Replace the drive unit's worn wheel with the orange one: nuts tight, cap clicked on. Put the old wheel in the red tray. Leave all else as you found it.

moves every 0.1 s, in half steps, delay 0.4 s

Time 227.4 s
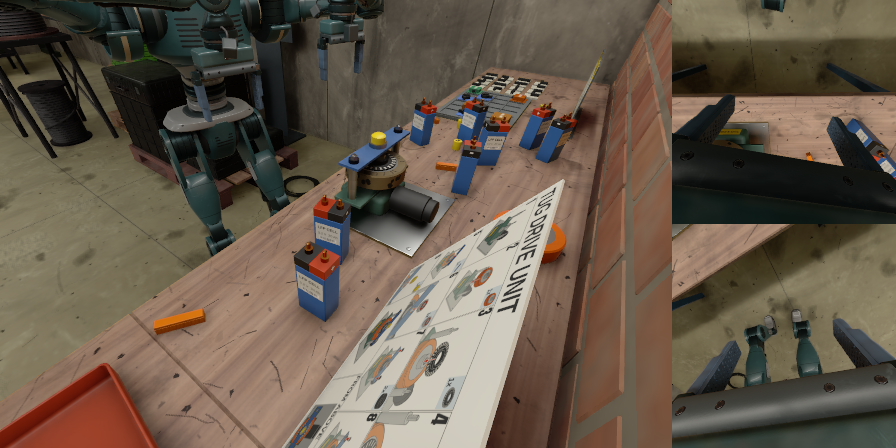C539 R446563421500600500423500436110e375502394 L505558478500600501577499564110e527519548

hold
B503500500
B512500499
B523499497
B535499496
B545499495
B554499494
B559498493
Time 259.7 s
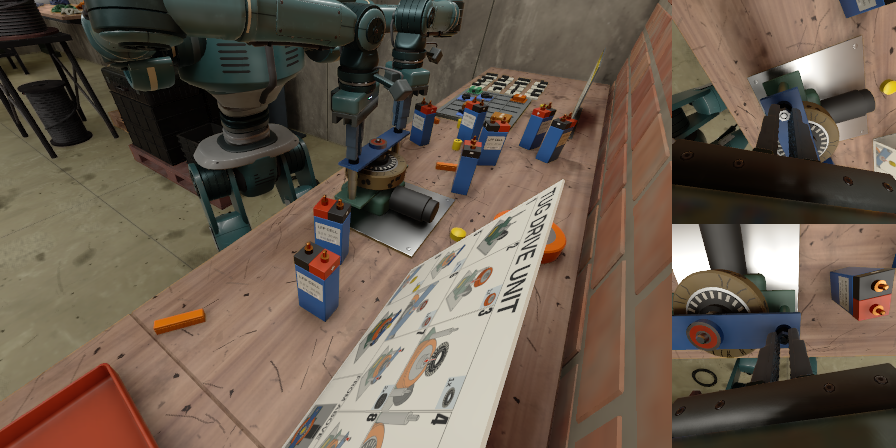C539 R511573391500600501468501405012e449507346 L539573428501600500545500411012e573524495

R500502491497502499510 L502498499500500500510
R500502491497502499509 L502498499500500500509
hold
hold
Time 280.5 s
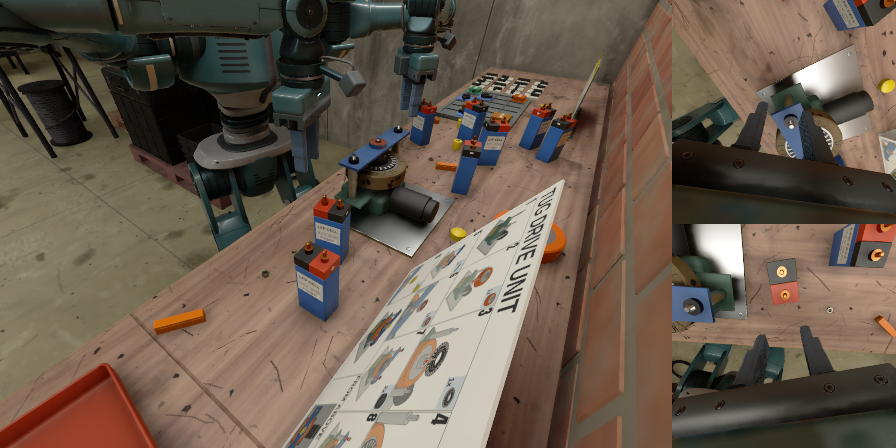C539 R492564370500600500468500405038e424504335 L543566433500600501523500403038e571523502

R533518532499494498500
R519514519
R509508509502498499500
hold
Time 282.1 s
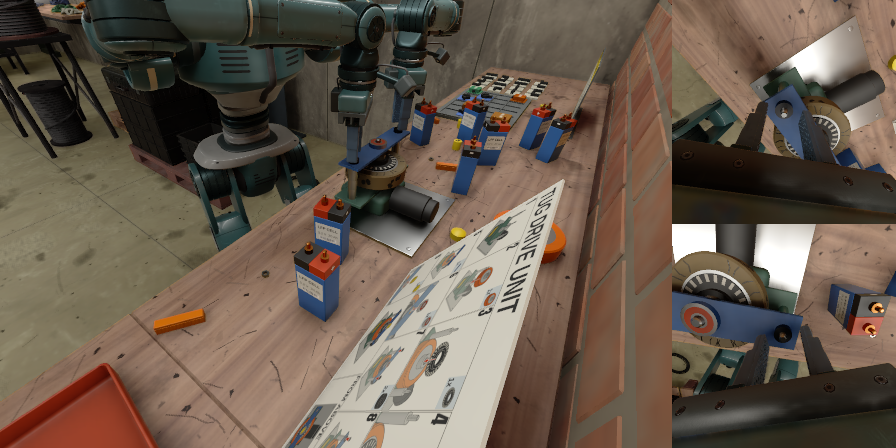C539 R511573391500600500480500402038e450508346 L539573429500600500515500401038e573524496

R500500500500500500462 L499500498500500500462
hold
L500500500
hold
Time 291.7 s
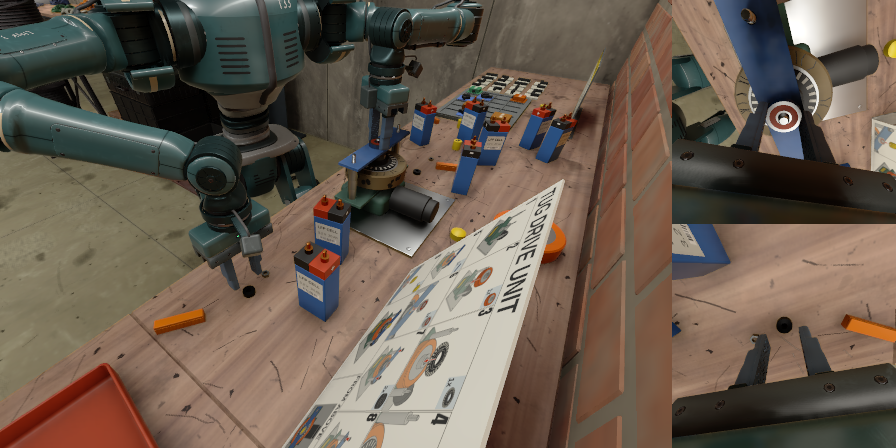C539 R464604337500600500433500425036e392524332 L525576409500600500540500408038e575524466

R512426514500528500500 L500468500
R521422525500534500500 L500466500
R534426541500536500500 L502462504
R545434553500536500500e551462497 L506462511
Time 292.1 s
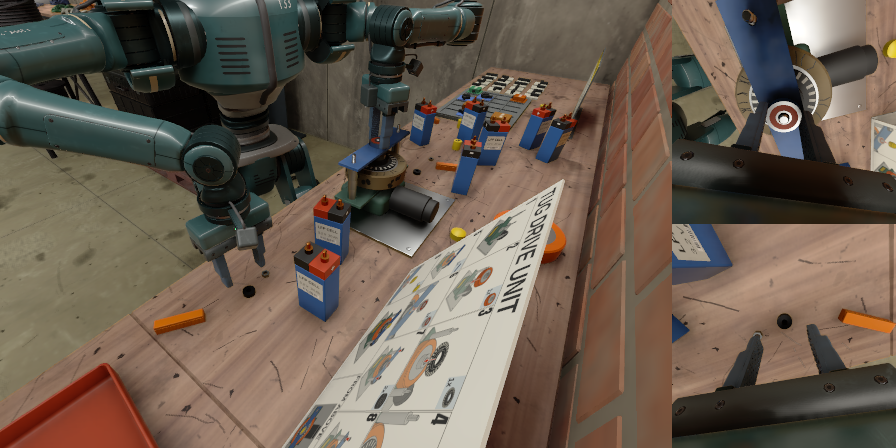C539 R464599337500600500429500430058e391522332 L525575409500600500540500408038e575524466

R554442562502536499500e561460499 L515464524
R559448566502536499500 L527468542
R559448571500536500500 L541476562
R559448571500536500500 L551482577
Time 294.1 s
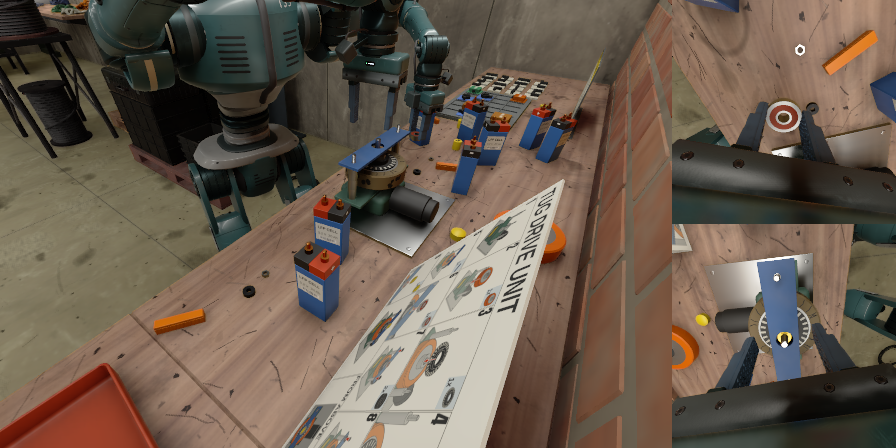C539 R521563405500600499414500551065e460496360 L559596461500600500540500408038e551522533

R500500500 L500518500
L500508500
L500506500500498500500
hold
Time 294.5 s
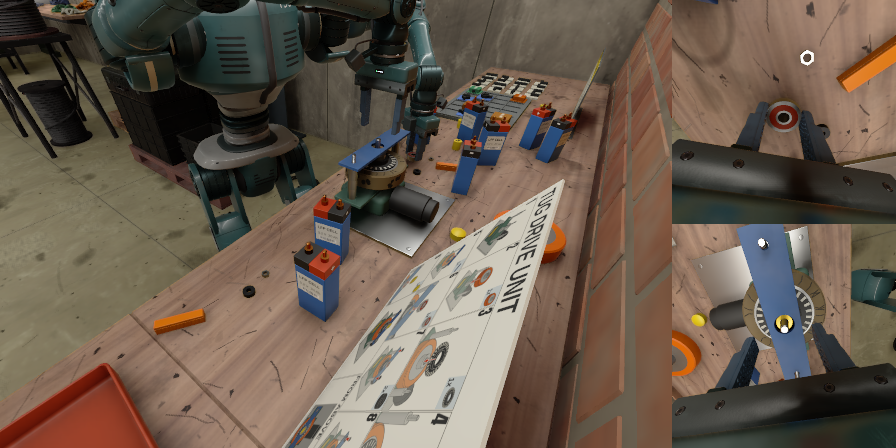C539 R525566410500600500420500560065e465499365 L559610461500600500539500408038e555523529

L500506500500500500500
hold
hold
hold
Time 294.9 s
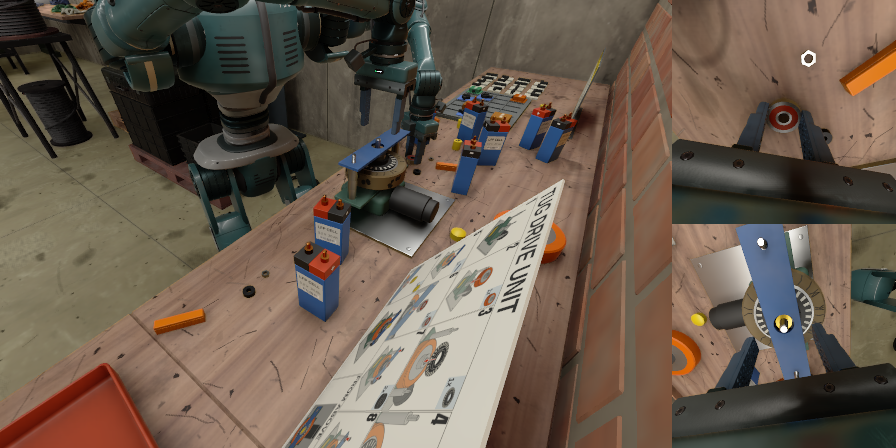C539 R525566410500600500420500559065e465499365 L560612461500600500540500408036e555524529

R502500499
hold
R502500499
R502500499
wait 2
R502506499 L500502500
R502512499 L500500500500500500518
R501520502
R499526503e504502503
R499532503e505506502
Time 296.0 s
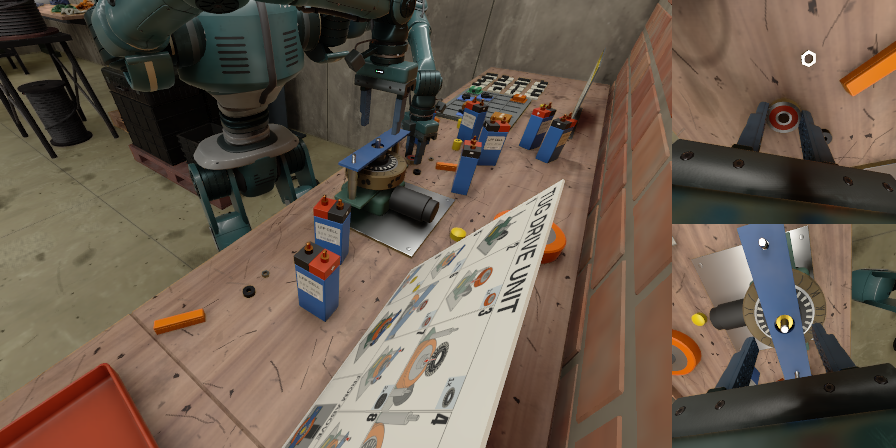C539 R525567410500600500420500559065e465499365 L560612461500600500540500408037e556524528

R500532500
R500528500
R500520500 L500498500
R500512500 L500490500
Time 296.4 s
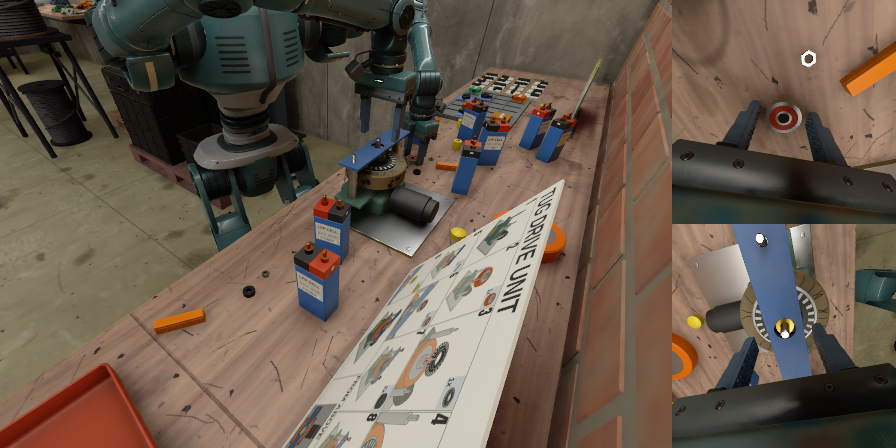C539 R525571410500600500420500559065e466500365 L560612461500600500540500408055e556524528

R500506500500500500460 L500482500
R500504500500500500460 L498470501
R500502500500500500460 L498462501e485500519
R500500500500500500460 L500466500
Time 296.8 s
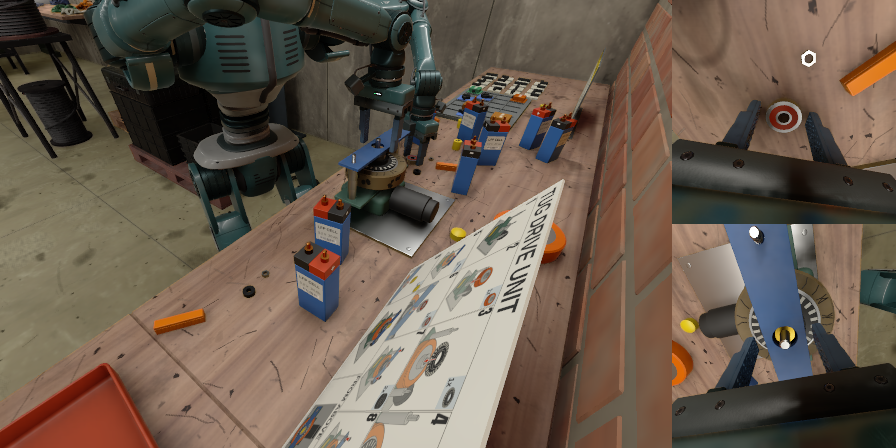C539 R525577410500600500419500559065e467502365 L560612461500600500540500408055e556523528

R500498500500500500460 L500476500
R500498500500500500490
R500498500499500498490 L500498500
R500498500499500498490
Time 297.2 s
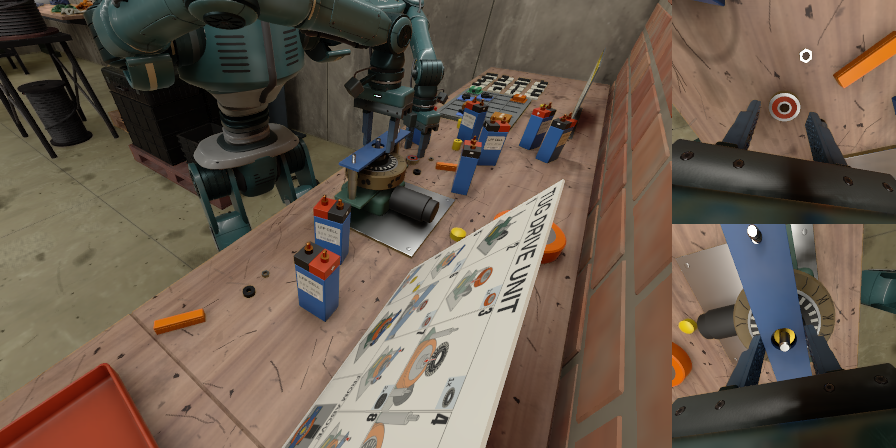C539 R525577410500600500419500559048e467503365 L559605461500600500540500408055e553523531

R500498500500500500500
L500500500
hold
hold
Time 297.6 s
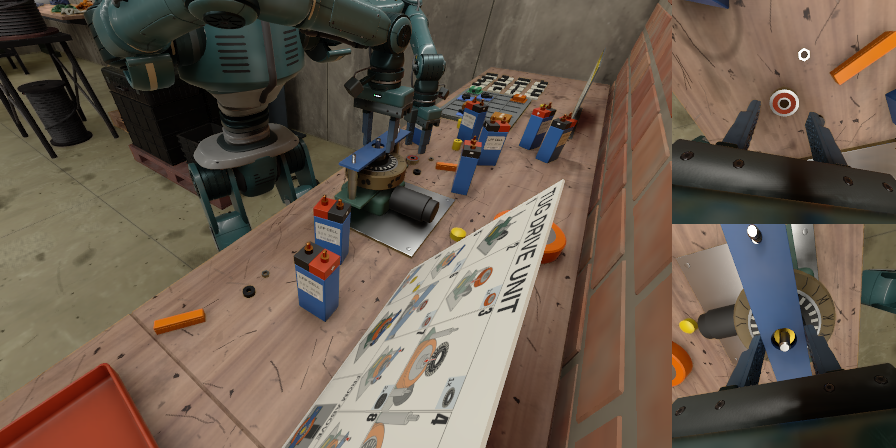C539 R525577410500600499419501559048e467503365 L559603461500600500540500408055e552523532

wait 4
R500494500
R500490500 L500498500500500500486
R500482500 L500490500
R500476500 L498476501
R500472500 L496456497
R497466499 L496438493
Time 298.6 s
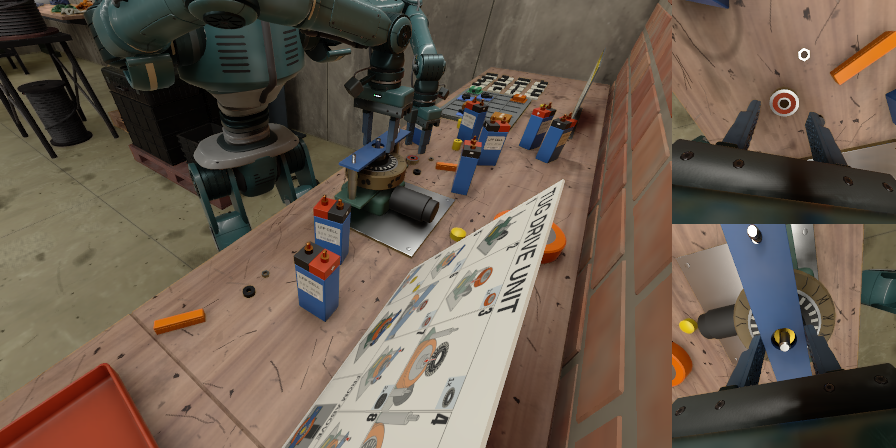C539 R525577410500600500419500559048e467503365 L559603461500600500540500408055e552523532

R496464497 L489428483
R492464498 L478422471
R477468487 L468426454
R462472475 L461432441
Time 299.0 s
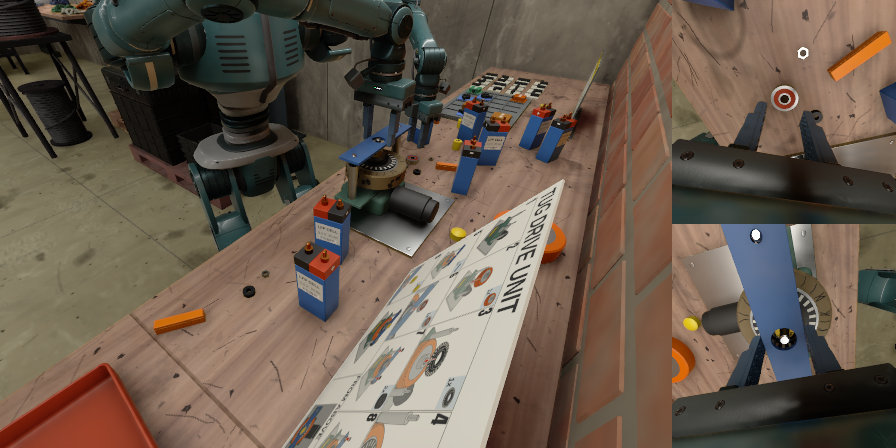C539 R525573410500600500419500559048e466501365 L559598461500600500540500408041e551522533

R443478463 L455436433
R427484453 L453438430
R415494448 L450444429
R411506446e419492444 L451450426
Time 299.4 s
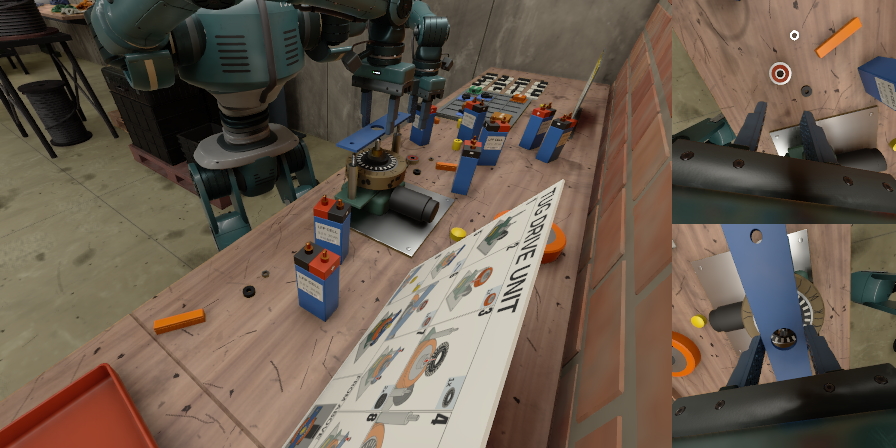C539 R523566409500600500419500559048e463497363 L555582455500600500540500408041e554523530

R414518446e420498450 L450462425e543482386
R416528450e421506454 L448474421e533478380
R419540451e423514458 L445492420e522484381
R421548452e424520461 L445506420e511492382
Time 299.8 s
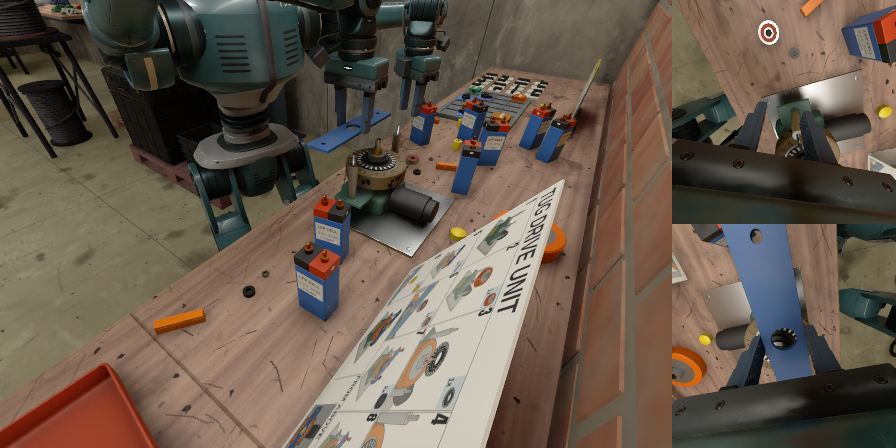C539 R508563399500600500419500559048e450493352 L545568440501600500540500409041e567523511

R421550452e425524466 L453514430e503498401
R422552453500500500500e420528470 L462518443e497502422
R429556457e426530477 L475518461
R436560462 L486514478
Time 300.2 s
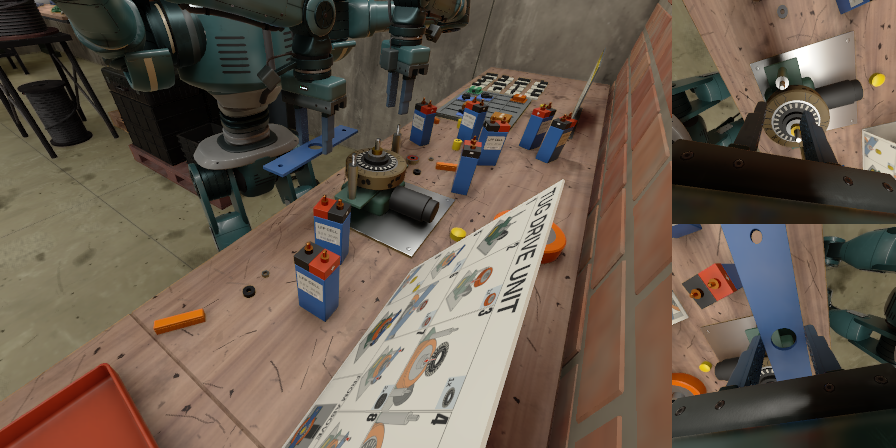C539 R490570388500600500419500559048e432495341 L534562423501600500541500409041e575520485

R452568469 L494508489
R466578480
R481582490
R493582495e517544493
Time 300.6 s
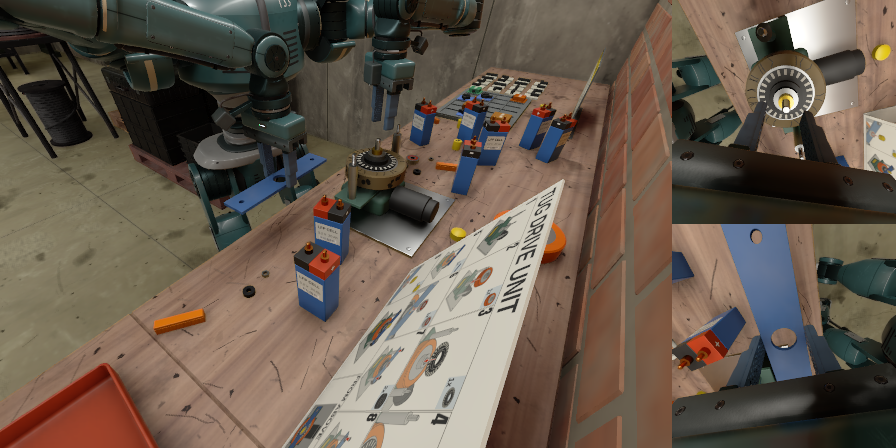C539 R473582377501600500419500559048e415501335 L526566410501600501541500409041e575520467

R500570500e523540497
R501556502e520536498
R500538500e513520500
R500524500e506512499
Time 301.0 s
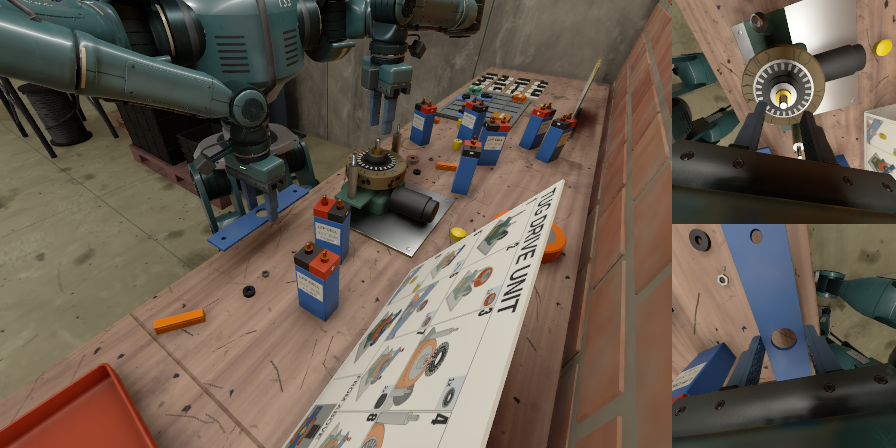C539 R465599372500600500419500559048e410511332 L525567409500600500541500409041e575520465

R500512500
R500506500
hold
hold
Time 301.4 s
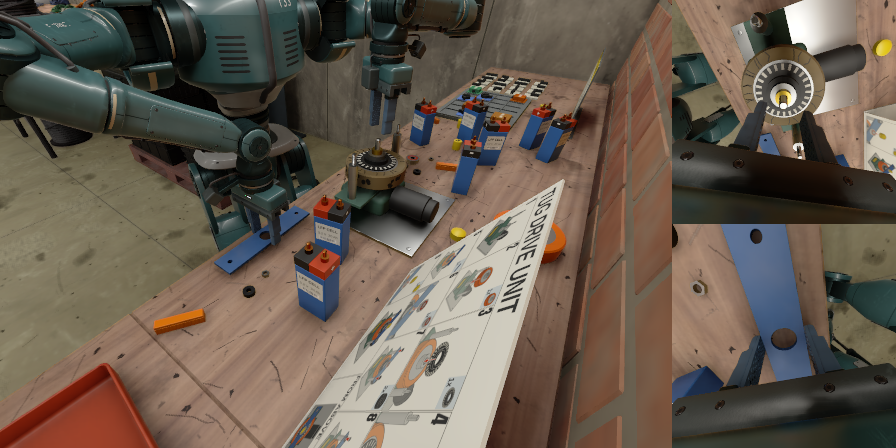C539 R465612372500600500419500559048e414519331 L525567409500600500540500409041e575520465

R500500500 L500506500
R500500500500500500514 L500514500
R500498500 L500526500
L500536500501500502500
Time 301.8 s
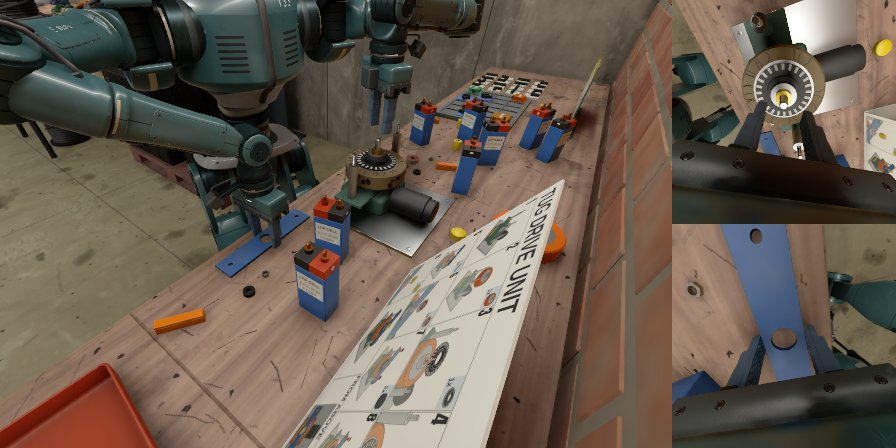C539 R465614372500600500419500559048e414520331 L525567409500600500540500409041e575520465

L500540500
L500540500
L500534500
L500524500
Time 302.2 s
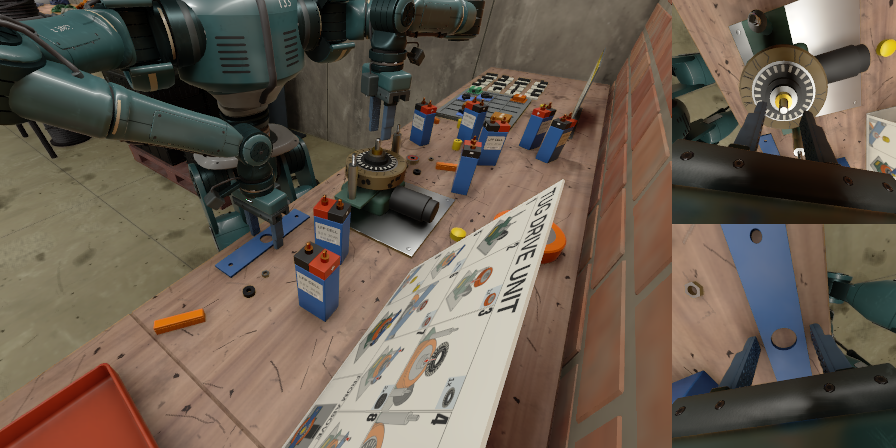C539 R465614372500600500419500559062e414520331 L525571409500600500540500409041e575522465

R500492500 L500514500
R500484500 L500508500500500500460
R500472500
R498464501
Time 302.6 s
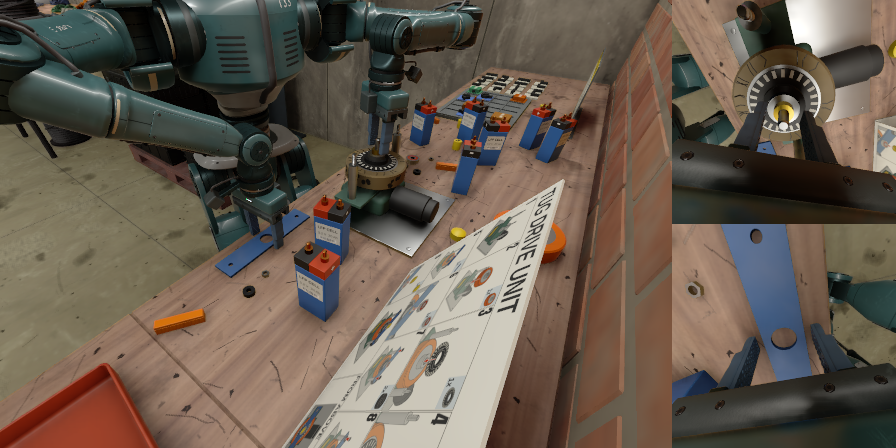C539 R465613372500600500419500559062e414520331 L525579409499600501540501409041e575526466

R500466500
R500478500
R500490500
hold
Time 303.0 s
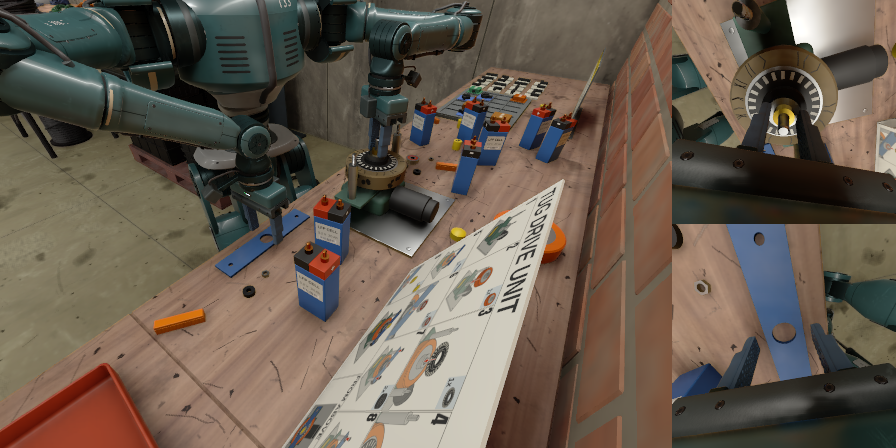C539 R465609372500600500419500559062e413518331 L525581409499600501540501409026e575527466

hold
hold
hold
hold
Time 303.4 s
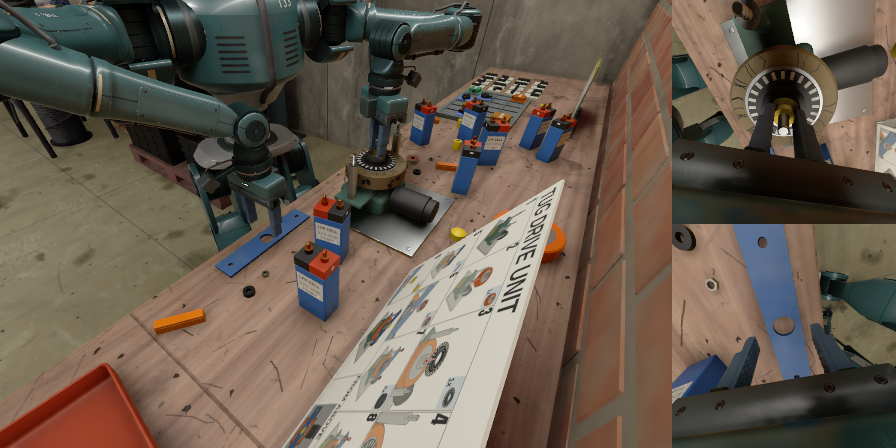C539 R465605372500600500419500559062e411515331 L525580409499600500540501409022e575527466

R500502500
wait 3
L500496500
L500492500
L500486500
R500498500500500500510 L500480500
R500488500 L500474500
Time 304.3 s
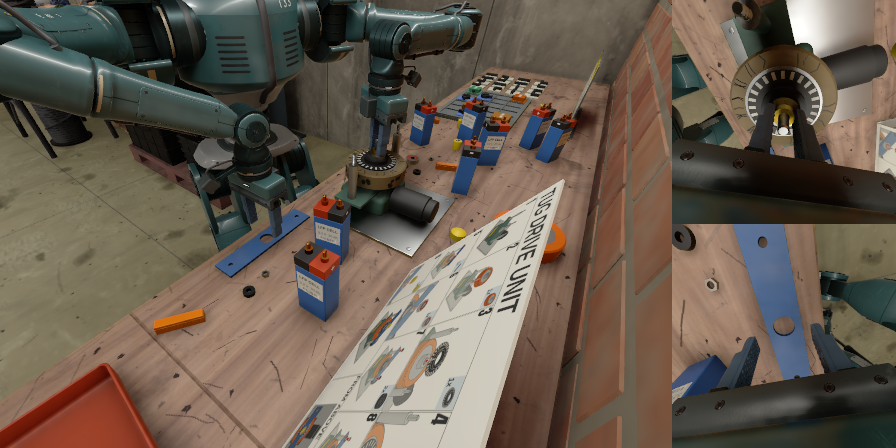C539 R465605372500600500419500559062e412515331 L525580409499600500540501409022e575527466

R500474500 L500470500
R504454503 L500468500
R510436506e495456507 L500468500
R522424515 L506466499
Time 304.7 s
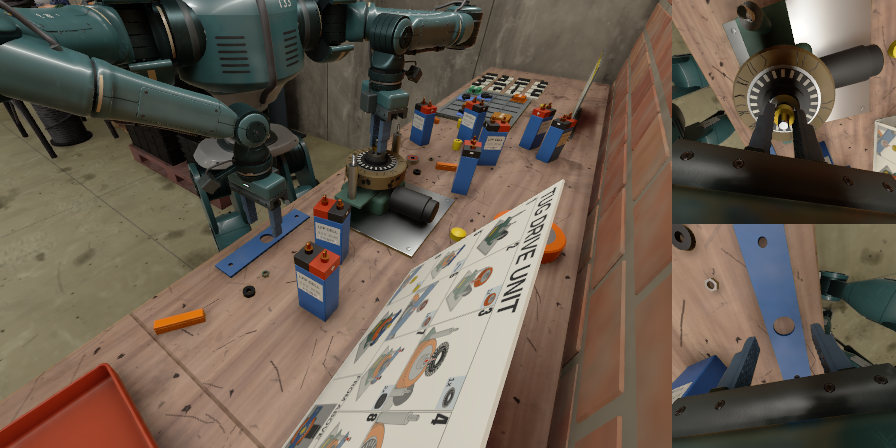C539 R465605372500600500419500559062e411515331 L525578409500600500540501409022e575526466

R538422525 L514466497
R558428535 L528474494
R569438542 L546486489
R576442548 L566506483
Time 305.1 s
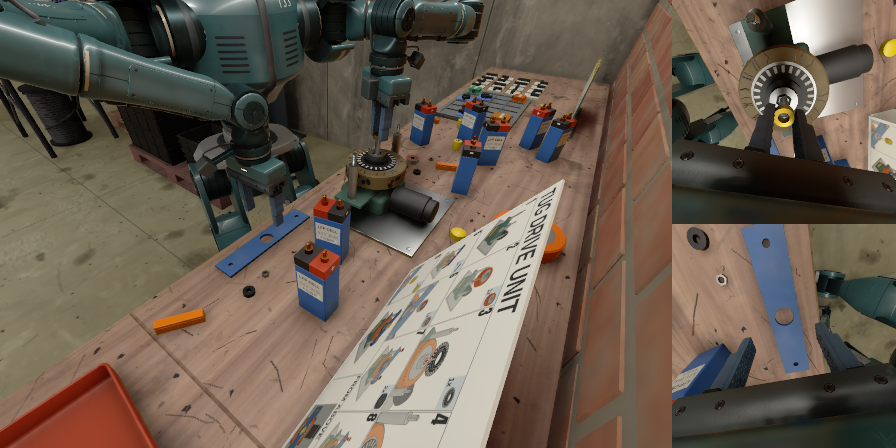C539 R466595372500600500419500559072e410509332 L525571409499600500540501409022e575523465

R579444548 L577528479
R581444549e578468539 L583550478e504516528
R582450551 L585562477497500499500
R583462553 L583566478
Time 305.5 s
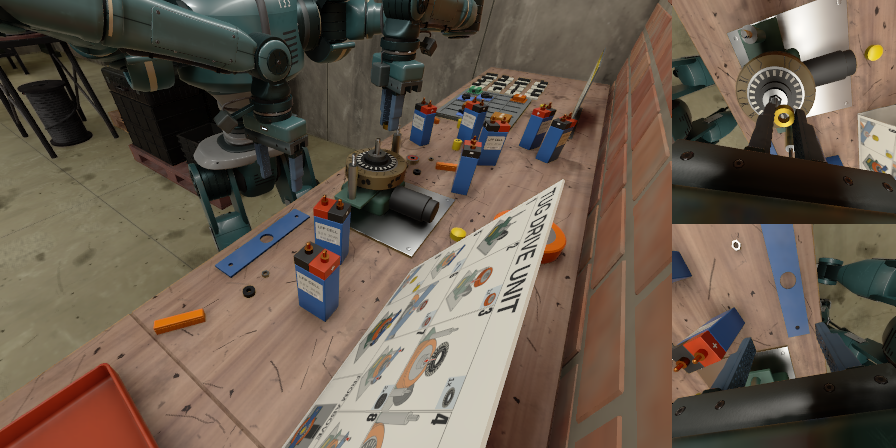C539 R478580380500600500419500559072e420500336 L531565407500600501540501409022e575521468

R586472554 L585568477
R590486553 L587568476
R591498555 L584568475
R580506550 L582568476
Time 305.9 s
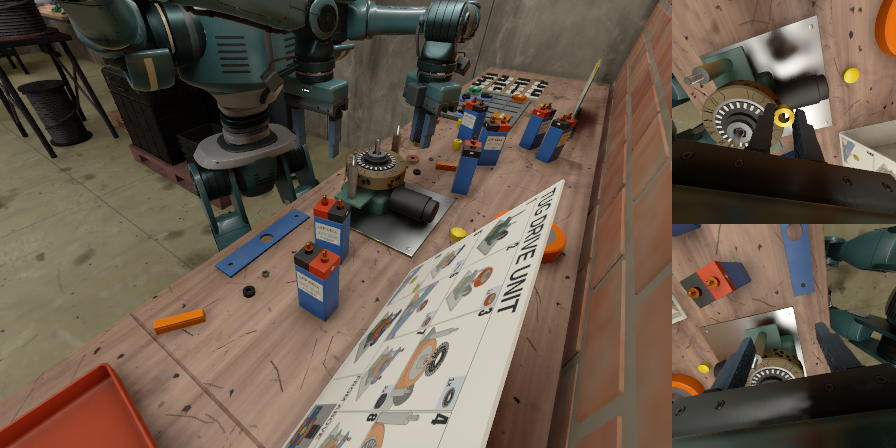C539 R495568391500600500419500559072e438494344 L548574403499600501540501409022e575524473

R565510540 L579568478
R546510525 L566568480
R529510516 L552570483
R513506507 L533564489
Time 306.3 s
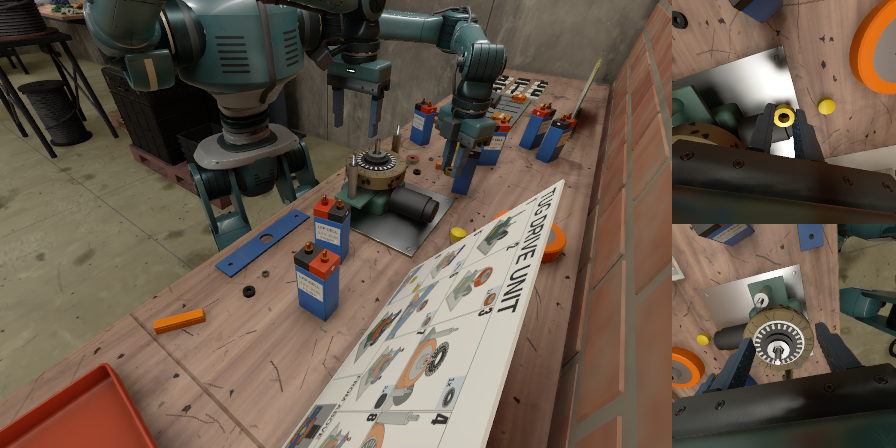C539 R514564403499600500420500559072e456495356 L567589398499600501540501408022e575530473

L517556493
L505542497
L499528498
L500516500
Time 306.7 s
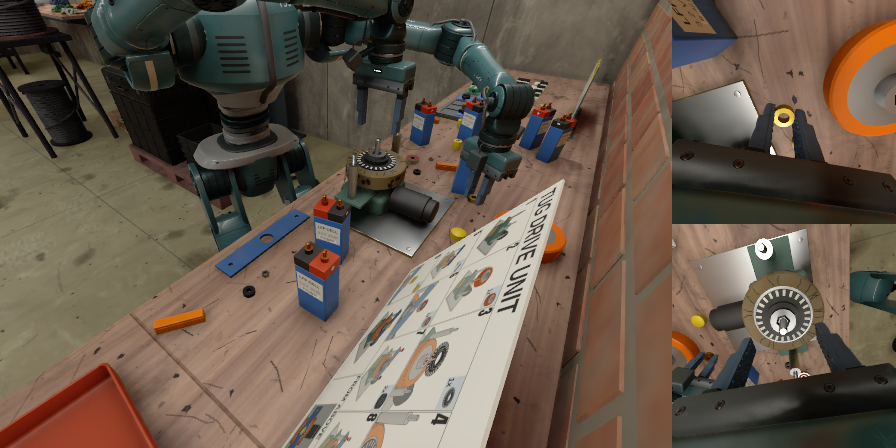C539 R525566410500600500419500559072e465498365 L581604394499600501540501408022e574536468

R500500500 L500510500
hold
hold
hold
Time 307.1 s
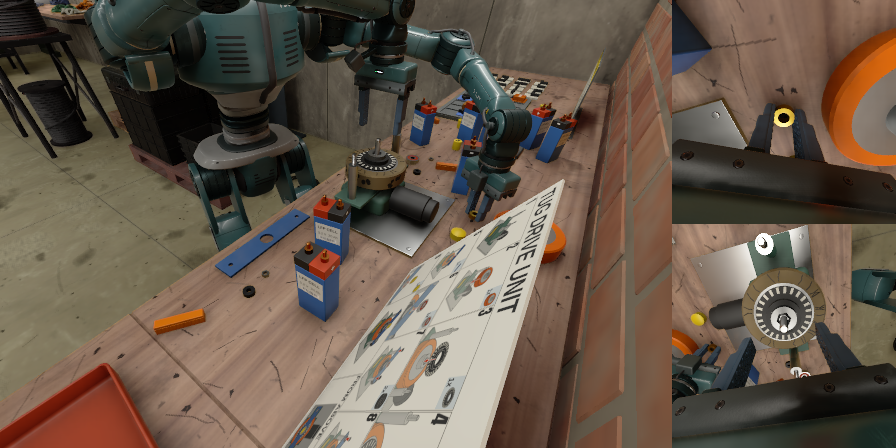C539 R525567410500600500419500559072e465499365 L584614393500600500540500408022e573540465

hold
R502506499 L500504500
R502514499 L500502500500500500516
R502524499
R500534500
R501542502
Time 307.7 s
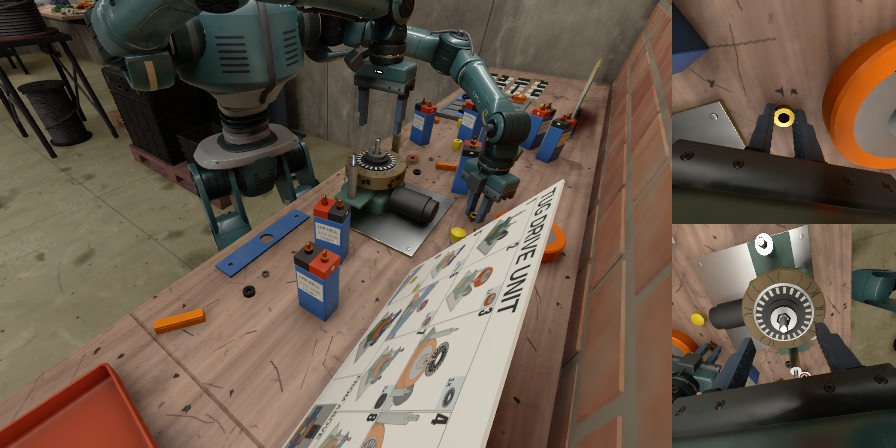C539 R525567410500600500419500559072e465499365 L584614393500600500540500408022e573540465

R500548500e508516502
R500546500
R500540500
R500530500 L500492500
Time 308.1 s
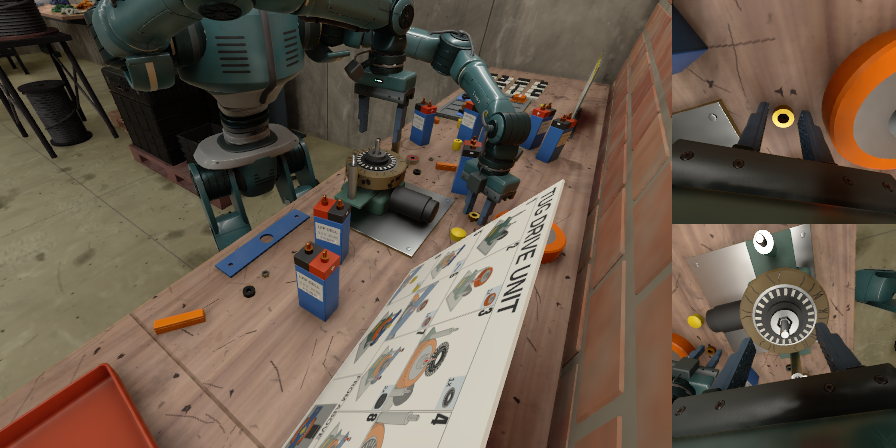C539 R525571410500600500419500559072e466501365 L584615393500600500540500408038e573540465

R500520500 L500482500
R500512500 L500466500
R500506500500500500460 L500458500
R500502500500500500460 L500464500e504478500
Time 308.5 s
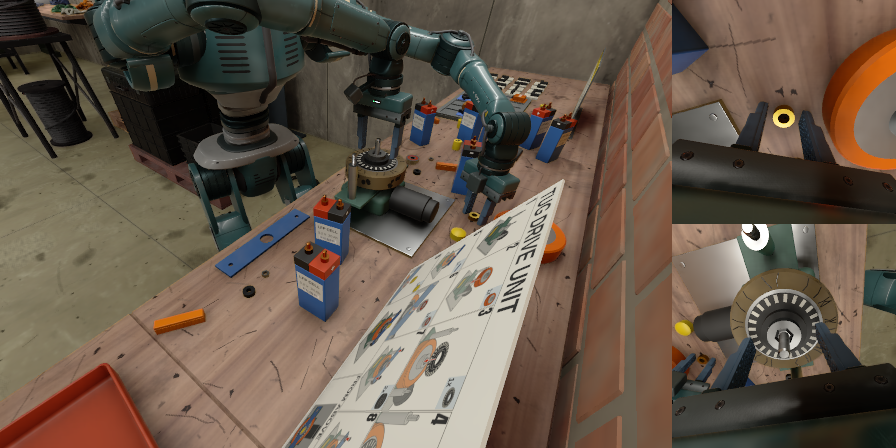C539 R525581410500600500419500559072e467505365 L584615393500600500540500408038e573540465

R500500500500500500460 L499476498
R500500500500500500460 L500488500
R502500499500500500490
R502500499500500500490
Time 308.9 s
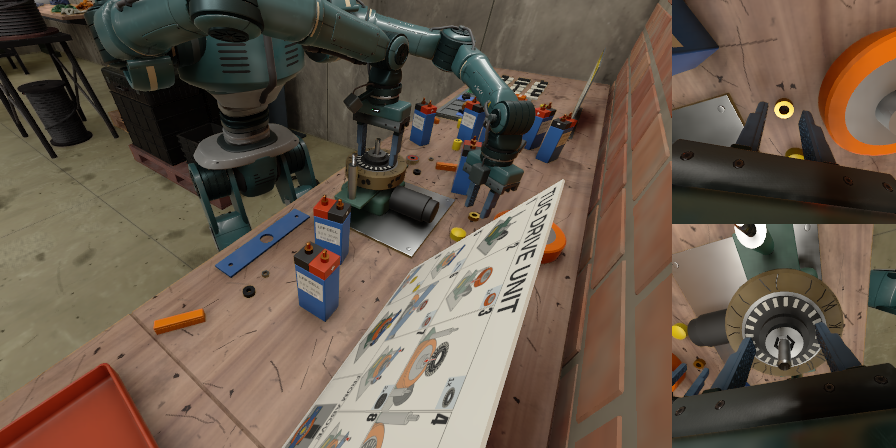C539 R525584410500600500419500559069e468507365 L584608393500600500540500408038e574538466

R500500500500500500490
hold
hold
R502496499
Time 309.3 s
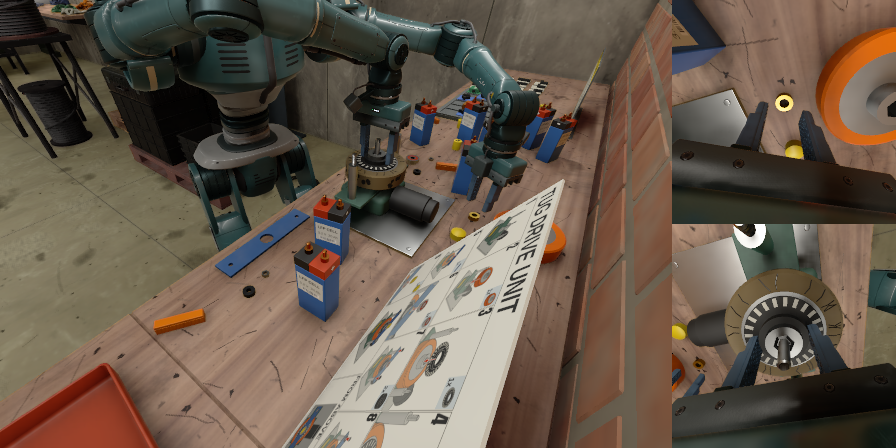C539 R525584410500600500419500559055e468507365 L584605393500600500540500408038e574535467

R502488499
R500476500
R500464500
R500456500
R500450500
R500450500
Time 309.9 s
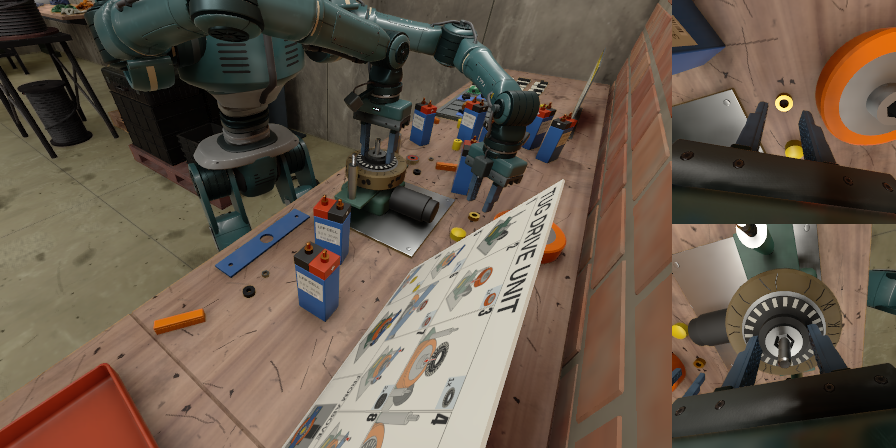C539 R525583410500600500419500559055e468506365 L584605393500600500540500408038e574535467

R499452498
R495456491
R487462480500498500500
R475472461500496500500
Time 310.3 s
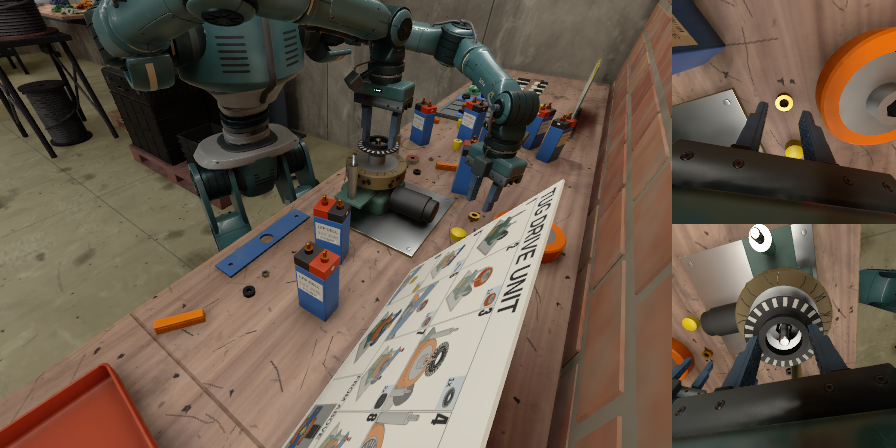C539 R525573410500600500419500559055e466502365 L584605393500600500540500408038e574535467

R464482442500496500500
R455492426500494500500
R446498413500494500500
R442502411499494503500e427498444
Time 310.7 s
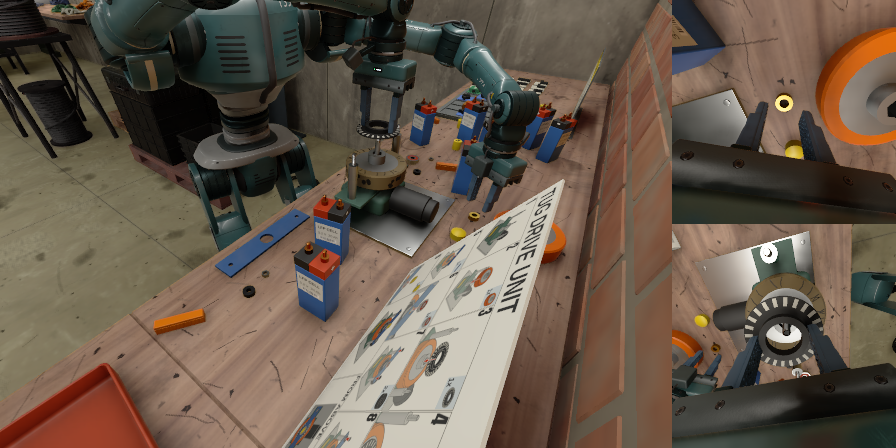C539 R523564407500600500419500558055e463498363 L584605393500600500540500408038e574535467

R443502408499492503500e425498450
R444500410500492500500
R443500408500492500500
R443502408498492501500
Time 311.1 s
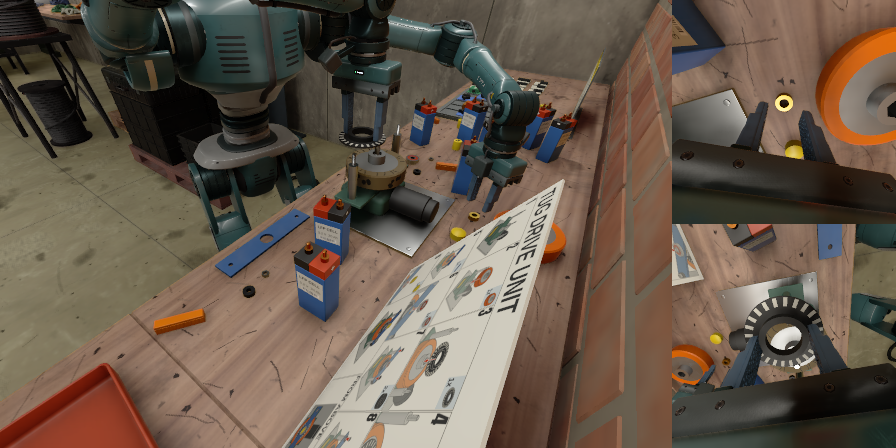C539 R513563390501600500417500555055e451496351 L584605393500600500540500408038e574535467

R443500408498494501500
R444500410500494500500
R444502410501492502500e424510482
R443504408499492503500
